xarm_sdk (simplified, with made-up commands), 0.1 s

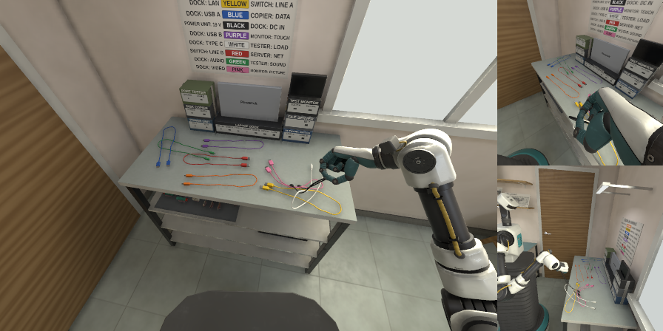R 428 -207 1075, -21 47 -86, 91 42 0, 0, tips 17 39 107, 19 51 109, 7 45 63, -10 43 56, -22 42 51. Base. Head 1 46. Camera 77 -3 1499, 68 2 -73, 2 -100 0
arm.set_servo_cartesian([427.8, -207.1, 1074.6, 179.9, -31.2, 114.8])
arm.set_gripper_position(0)
arm.move_thumb(17.5, 39.3, 107.0)
arm.move_index(19.1, 51.2, 108.7)
arm.move_middle(6.6, 44.9, 62.8)
arm.move_ring(-10.1, 43.4, 55.6)
arm.move_little(-22.0, 42.1, 50.8)
base.move(0.0, 0.0, 0.0)
head.move(1.3, 46.1)

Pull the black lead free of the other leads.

arm.set_servo_cartesian([441.5, -210.8, 1104.3, 179.8, -32.8, 113.3])
arm.move_thumb(20.5, 60.9, 91.7)
arm.move_index(24.1, 31.2, 92.2)
arm.move_middle(6.6, 44.1, 63.4)
arm.move_ring(-10.1, 43.0, 55.6)
arm.move_little(-21.4, 41.7, 50.9)
head.move(1.3, 46.0)
